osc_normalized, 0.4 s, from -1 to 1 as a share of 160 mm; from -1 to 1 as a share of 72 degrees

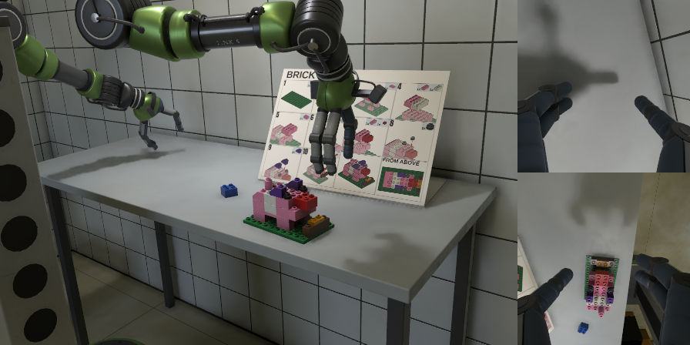R 261 -529 899, -2 -1 -100, -100 -10 2, 80, tips 0 -49 145, 12 48 147, -12 48 147. L 516 221 802, 50 0 -87, 75 -50 43, 80, tips 0 49 145, 12 -47 146, -12 -48 147. Base. Camera -439 -920 1138, 74 60 -31, 61 -79 -6

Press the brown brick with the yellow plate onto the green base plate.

[-0.001, -0.001, 0.004, 0.000, 0.000, 0.000, -0.27, 0.000, 0.000, 0.000, 0.000, 0.000, 0.000, 0.000, 0.000, 0.000, 0.000, 0.000, 0.000, 0.000, 0.000, 0.000, -0.28, 0.000, 0.000, 0.000, 0.000, 0.000, 0.000, 0.000, 0.000, 0.000, 0.000, 0.000, 0.000]
